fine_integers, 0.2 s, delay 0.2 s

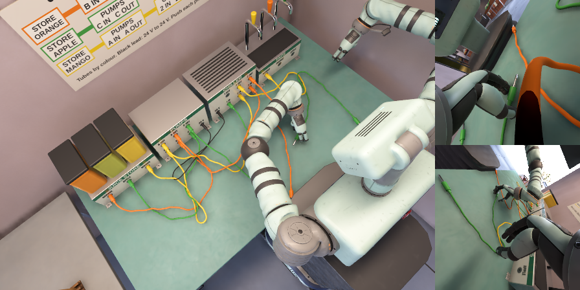R 449 -423 148, 12 1 -99, 0 100 1, 19, tips 13 23 104, 18 55 105, 3 56 105. L 356 -121 13, -4 -10 -99, 96 -28 -1, 40, tips 13 -13 104, 17 -65 105, 3 -65 105. Base. Camera 113 361 1104, 36 -17 -92, -64 -76 -10
44924,-42282,14773,68,30230,136,1941,1288,2349,10408,1751,5509,10518,331,5591,10521,35618,-12077,1298,24737,18471,-1414,3953,1281,-1294,10450,1739,-6505,10533,303,-6509,10542,0,0,0

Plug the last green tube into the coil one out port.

44922,-42288,14776,69,30235,137,1988,1302,2341,10408,1730,5498,10519,335,5574,10515,35621,-12088,4586,24739,18477,-1424,3886,1351,-1361,10451,1745,-6539,10580,307,-6516,10538,-26,2,-1
